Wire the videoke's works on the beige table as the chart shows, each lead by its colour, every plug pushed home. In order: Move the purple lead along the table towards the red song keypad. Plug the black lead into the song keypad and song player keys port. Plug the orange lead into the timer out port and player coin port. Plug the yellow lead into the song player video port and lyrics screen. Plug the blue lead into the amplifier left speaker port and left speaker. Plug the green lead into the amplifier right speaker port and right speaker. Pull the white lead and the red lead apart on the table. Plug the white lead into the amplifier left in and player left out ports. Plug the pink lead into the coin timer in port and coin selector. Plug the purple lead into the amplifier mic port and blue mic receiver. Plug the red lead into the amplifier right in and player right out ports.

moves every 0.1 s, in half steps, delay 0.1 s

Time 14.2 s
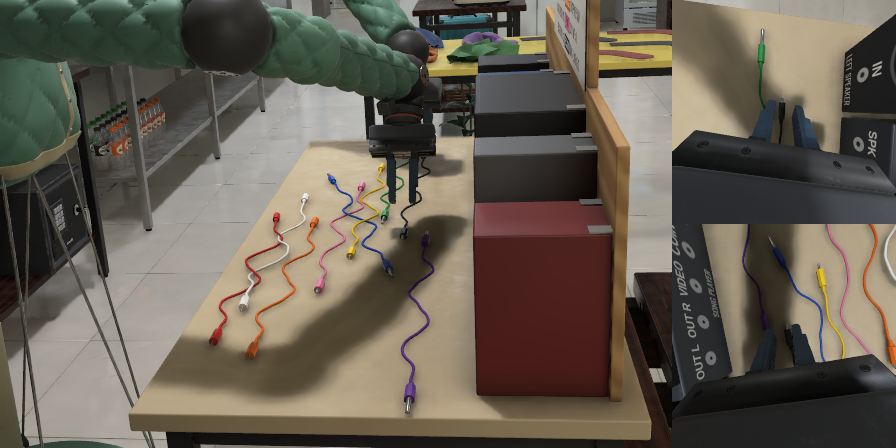C519 R520625642492586450401500515023e459536568 L539625771514587548596500471025e459495812

R500496504
hold
hold
hold
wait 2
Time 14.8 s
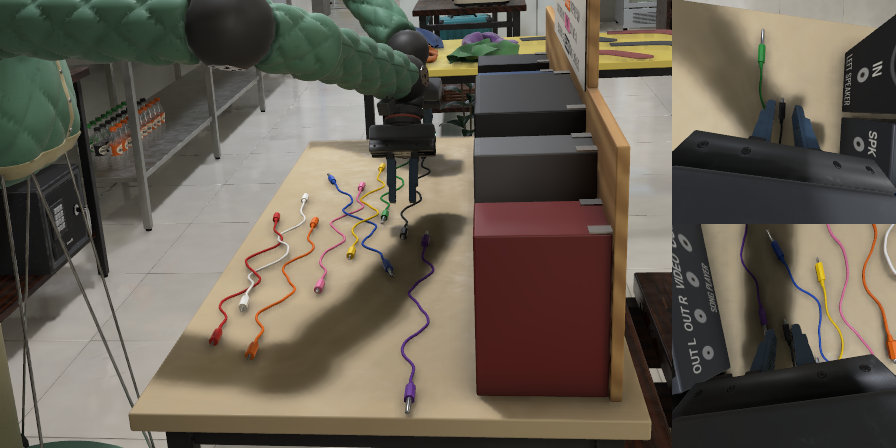C519 R520625643492586450401500515023e460536569 L539624771514587548596500471025e459495812

R496498495
R495498493
hold
hold
hold
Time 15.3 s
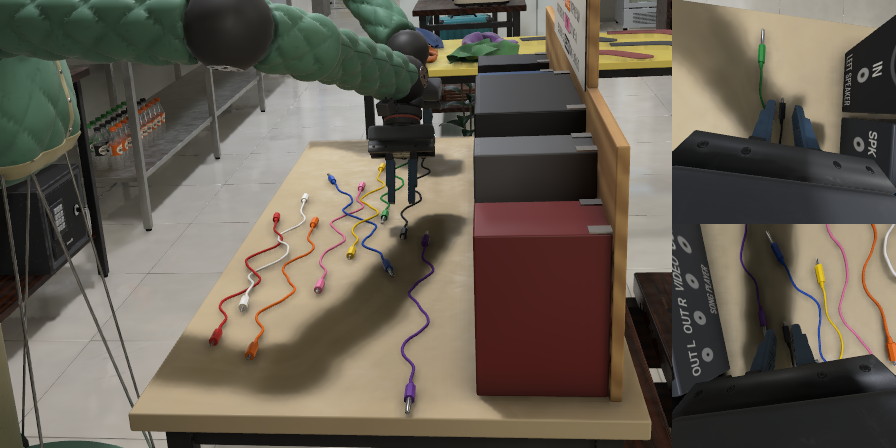C519 R519625642492586450401500515023e459536568 L539624771514587548596500471025e459495812

R500514500 L499514497e525514470
R500532500503500499500 L501532494e536508449
R498556499 L500554491e548500421
R499562497 L499558493e552496405
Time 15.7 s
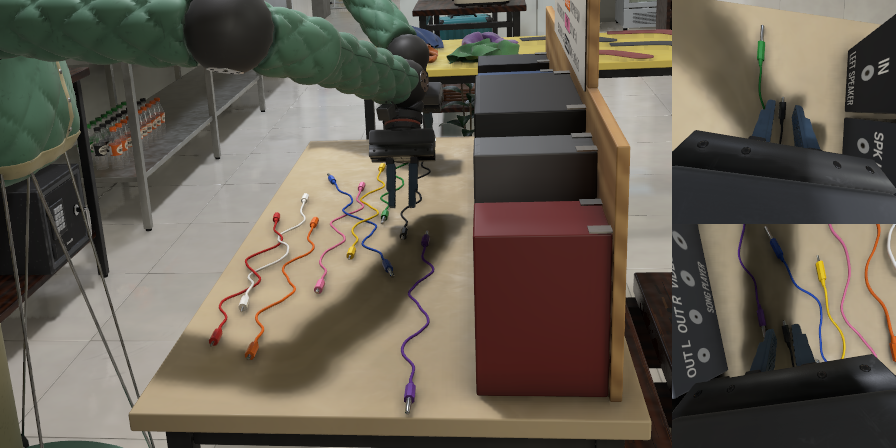C519 R520628643492587450401500515023e459537569 L539628771514587548596500471025e461495808

R496550498 L497544496e542498420
R498524499 L496520500e528508451
L495504502e518514475
R495500502
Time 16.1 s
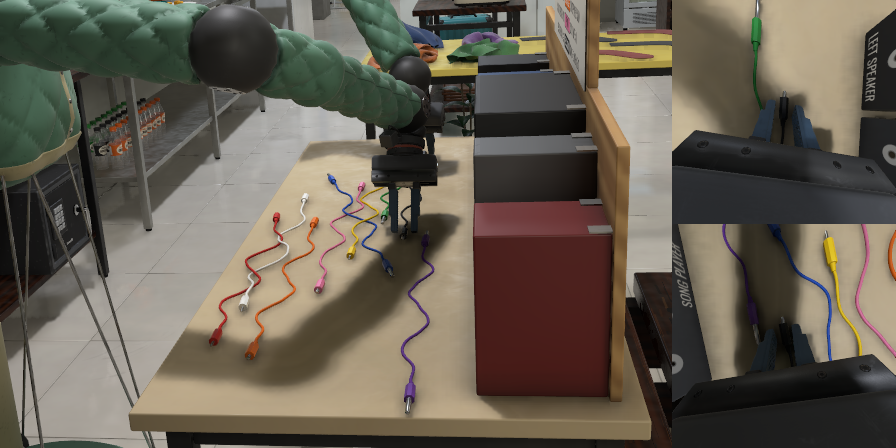C519 R520638642492587451401500515023e460543570 L539638770514586548596500471025e467491795

hold
R498498499500500500477 L498498499500498500475
L499498497
L499496497500500500500
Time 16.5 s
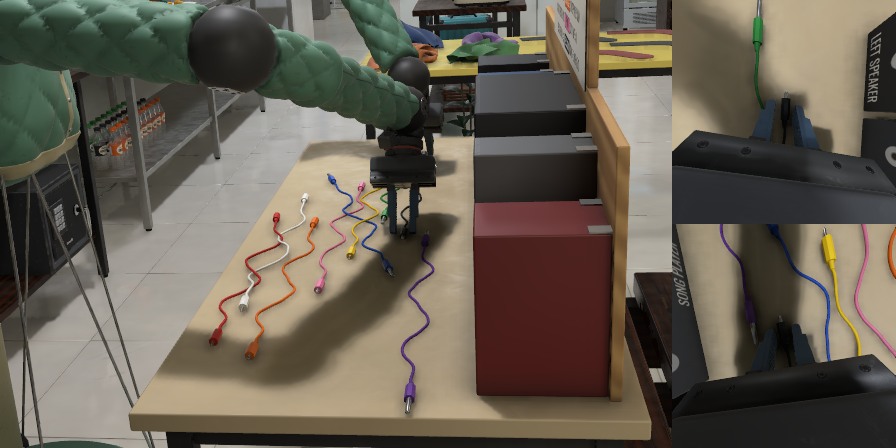C519 R520639643493587451401500515019e460543570 L539638770514587548596500472019e468492795

hold
hold
hold
hold
R496478500500498500500 L496478498e501518512
